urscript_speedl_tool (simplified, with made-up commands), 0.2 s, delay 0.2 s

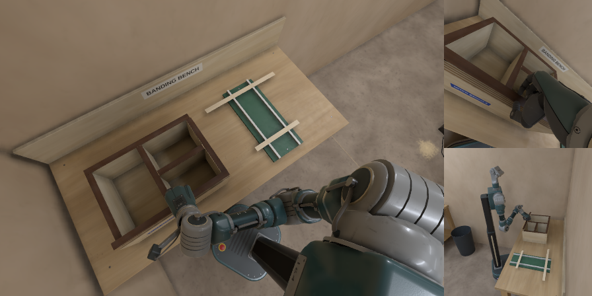R -110 679 35, -2 100 -2, -55 0 83, 7, tips 18 30 107, 18 62 108, 7 44 67, -10 42 59, -21 41 54. Base. Camera 1645, 4 95 32, 100 -4 0

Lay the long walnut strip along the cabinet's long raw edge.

speedl(in_tool([0.001, -0.009, 0.037, 0.00, -0.02, -0.01]), a=5)
rq_move(255)
set_thumb([0.000, 0.000, 0.000])
set_index([0.000, 0.000, 0.000])
set_middle([0.000, 0.000, 0.000])
set_ring([0.000, 0.000, 0.000])
set_little([0.000, 0.000, 0.000])
set_base([0.000, 0.000, 0.00])
